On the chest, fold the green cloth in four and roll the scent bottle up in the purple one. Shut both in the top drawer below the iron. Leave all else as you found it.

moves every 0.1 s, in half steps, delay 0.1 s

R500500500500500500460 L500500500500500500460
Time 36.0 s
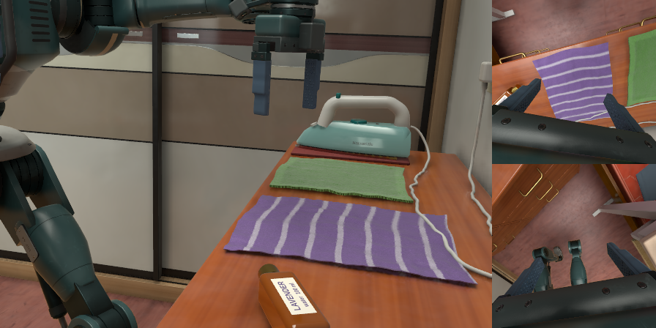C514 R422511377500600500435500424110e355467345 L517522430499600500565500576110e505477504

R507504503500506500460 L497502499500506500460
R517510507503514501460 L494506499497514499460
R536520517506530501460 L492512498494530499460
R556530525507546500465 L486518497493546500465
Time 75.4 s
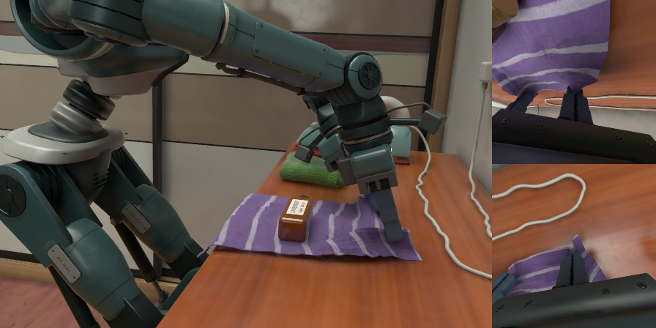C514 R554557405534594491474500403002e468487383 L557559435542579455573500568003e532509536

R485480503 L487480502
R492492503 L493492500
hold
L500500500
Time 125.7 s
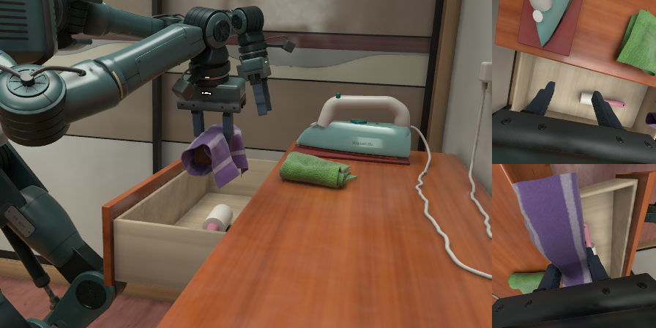C514 R488546472506597525403500524039e434520411 L517539548523597495479500402065e452495606

R477544565 L528484498
R504564551 L512492499
R522578538
R530584533 L500500500
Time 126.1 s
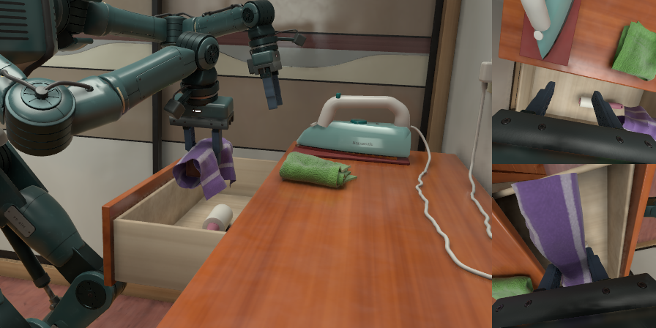C514 R485557485505597525403499524039e433525417 L522536548523597494476500403065e455494602

R532584532501500497500
R532584522498500494500
R531580513498500490500 L500500500
R529576504497500485500
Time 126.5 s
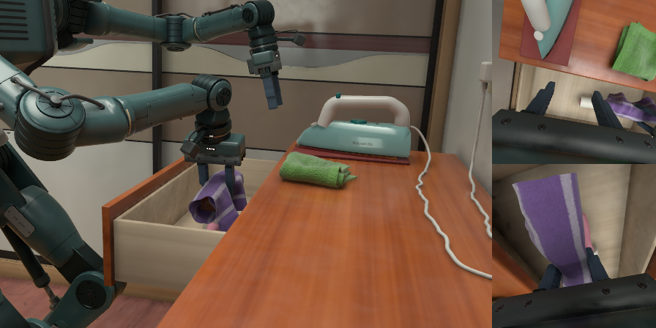C514 R492576490508597524403502524039e433528425 L522536548523597494476500403065e455494602

R529572497497500482500e484524516
R529568492496500481500
R529558492494500477500
R530548494493500473500
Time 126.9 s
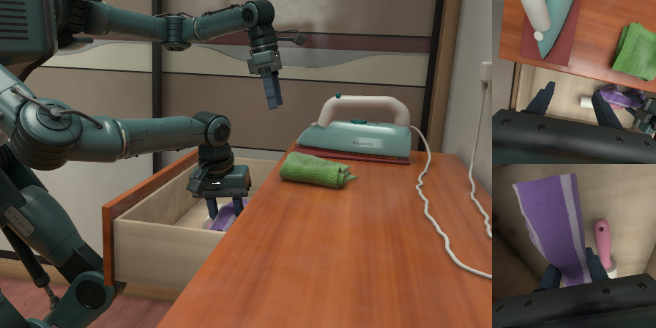C514 R498592489520595522404515524039e430533429 L522536548523597494476500403065e455494602

R528538495494500470500
R527526493493500466500
R530514494493500466500
R525508495494500470500
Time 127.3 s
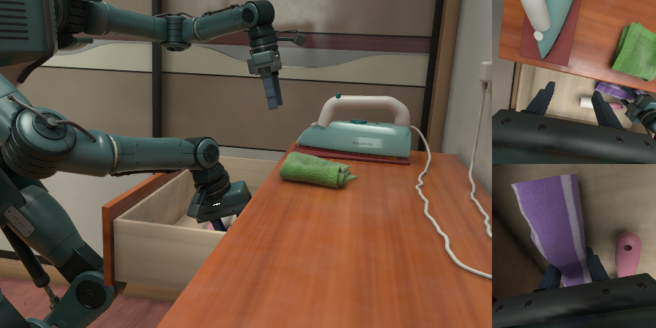C514 R505599488542589516410538522039e428536429 L522536548523597494476500403065e455494602

R521506495495500475500
R512502496496500483500e501498494
R506500498497500492516e510490493
hold
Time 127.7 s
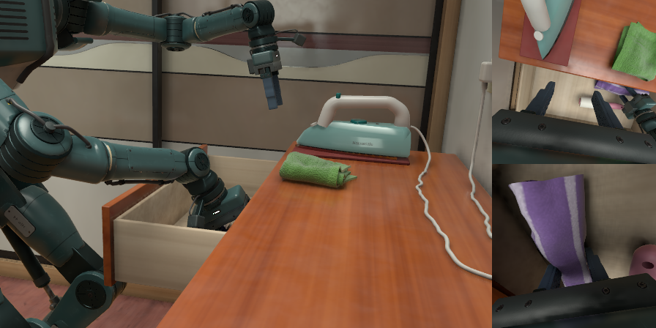C514 R509601487555582513417552520039e426538429 L522536548523597494476500403065e455494602

R501496497
R498494497
R498494497
R493494497501500504500
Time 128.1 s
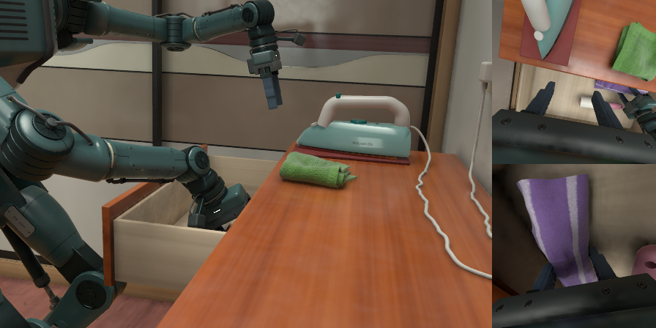C514 R509600487556582513418553520055e427537428 L522536548523597494476500403065e455494602

R491486497503500508500
R487472495503500515500
R480458492505500521500
R467444494507500527500
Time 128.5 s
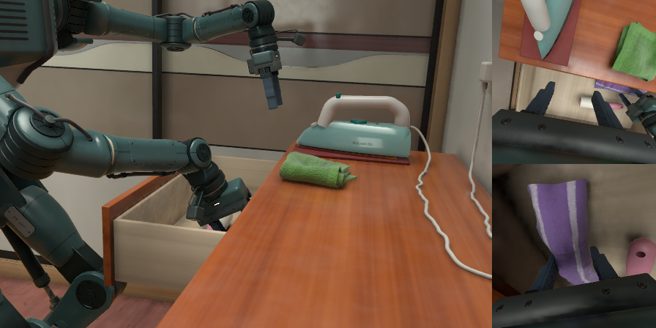C514 R507596486549586514414546521055e428536425 L522536548523597494476500403065e455494602

R455442495507500531500
R444436497508500536500
R434430499506500537500
R428426498508500536500
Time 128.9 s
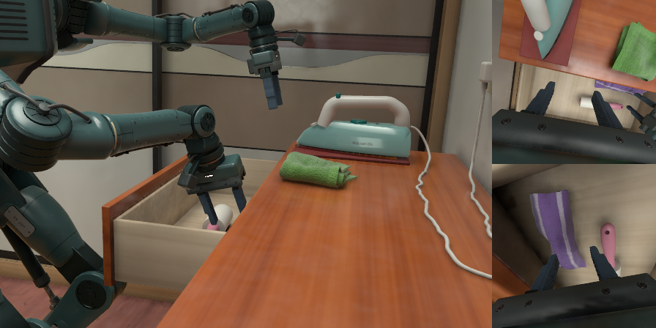C514 R496583485528594520406524523055e430531419 L522536548523597494476500403065e455494602

R429428493507500534500
R439426479505500528500
R449422465503500518500
R459422451501500509500
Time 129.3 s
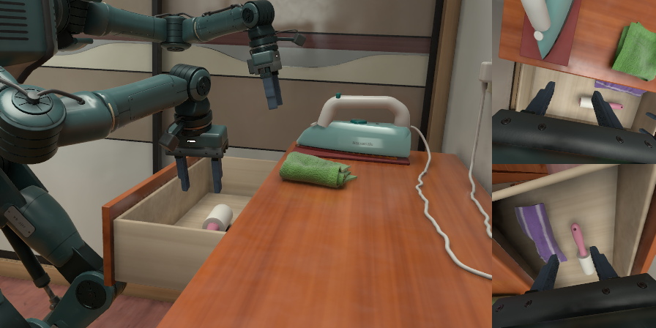C514 R483567483508597525403502524055e431527413 L522536548523597494476500403065e455494602

R467428445e486484451
R478446457
R485466471
R494482485
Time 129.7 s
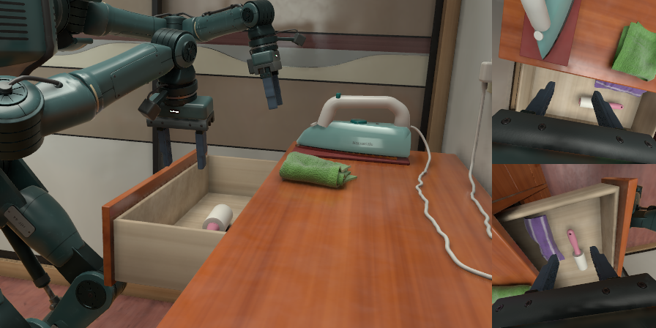C514 R476553473506597525403500524055e428523404 L522536548523597494476500403065e455494602

hold
hold
hold
R494498485
R486496466 L501500497
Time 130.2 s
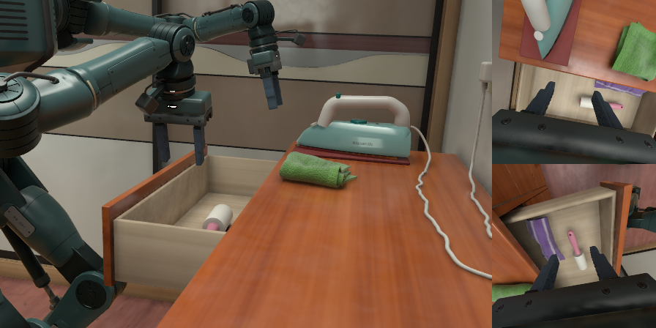C514 R476552472506597525403500524055e428522402 L522536548523597494476500403065e455494602

R476492437 L502500489503502498500
R468488415 L506502477505504497500
R463486397 L511506453511506495500
R460488394 L517508433514506493500
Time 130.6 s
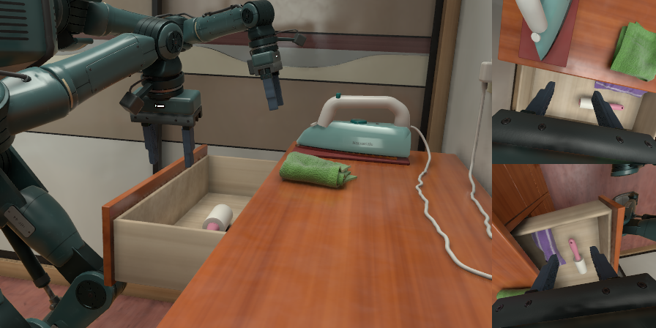C514 R471550460506597525403500524055e421521392 L523536546524597496475502403065e456495601

R460488389 L518512414518508490500e550500431
R459486392 L519512409519508489500
R459486392 L522512405520510491500
R464486399 L523510406520510491500
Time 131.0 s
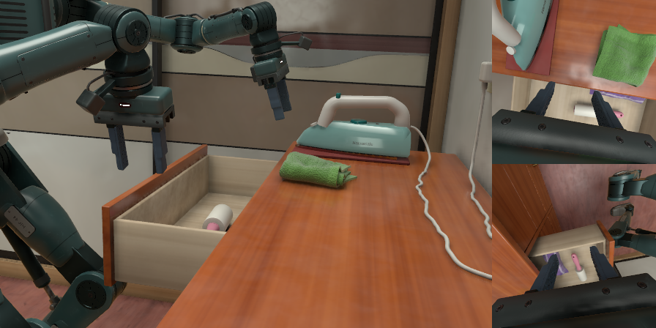C514 R462547437507597525403500524055e404517377 L526539529531595506470516406065e466495587

R469488417 L523510406519510489500
R478492440 L520510406519508489500
R489496466 L520512406520508491500
R495500486 L522510405520510491500
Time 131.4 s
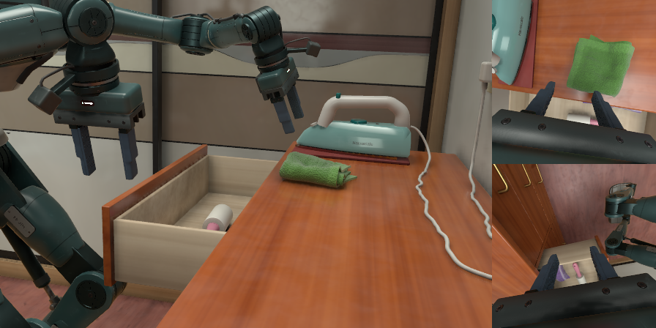C514 R455545420506597525403500524055e389510368 L530541509538591517466531411065e474495566

L521510408519510489500
R500500500 L518510417518508490500
L514508437513506494500
L511504456508506494500
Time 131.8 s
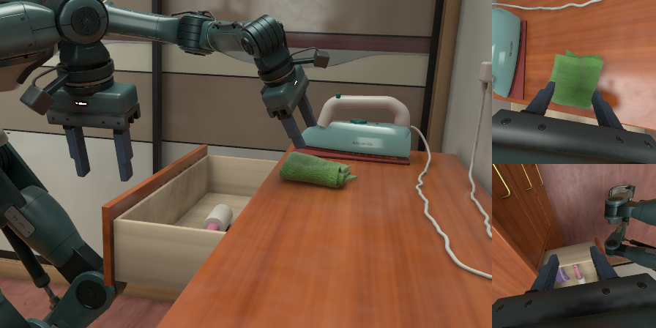C514 R454545418506597525403500524055e388509368 L534543490546585527463546419065e475495543

hold
L501500494
hold
hold
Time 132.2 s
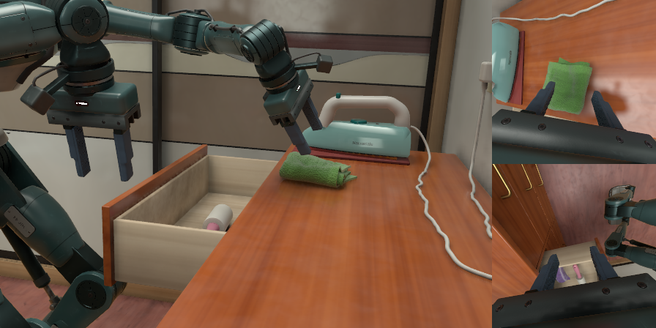C514 R454545418506597525403500524055e388509368 L536543484549582529462550422065e474495535

L500510500502500499500
L497524499506500498500
L493542497511500495500
L491554497513500494500
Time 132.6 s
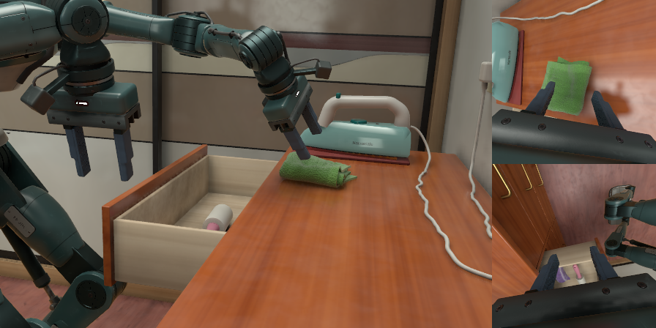C514 R454545418506597525403500524055e388509368 L535547484550581532463553424065e474496535

L495556503513500494500
L501546512511500495500
L506530523508500497500
L513516533504500499500
